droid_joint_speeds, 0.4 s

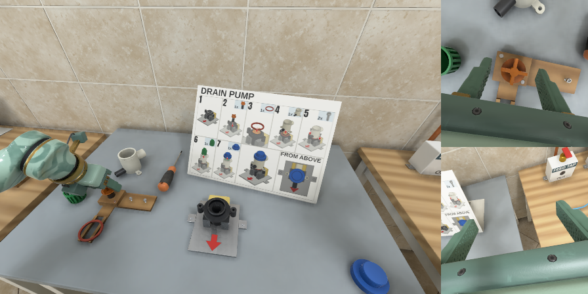R joints 66 101 -12 128 -119 95 10, 433 -422 390, 77 -7 -64, -7 -100 3, 110. L joints 39 74 -31 121 -147 91 12, 493 382 67, 41 1 -91, 0 -100 -1, 62. Torso joints 241. Base. Head 8 39. Camera 193 12 487, 77 10 -63, 13 -99 0

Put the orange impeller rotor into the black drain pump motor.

[0.00, 0.00, 0.00, 0.00, 0.00, 0.00, 0.00, 0.00, 0.01, 0.00, 0.00, 0.00, 0.00, 0.00, -0.01, 0.80, 0.000, 0.000, 0.000, 0.000, 0.00, 0.00]
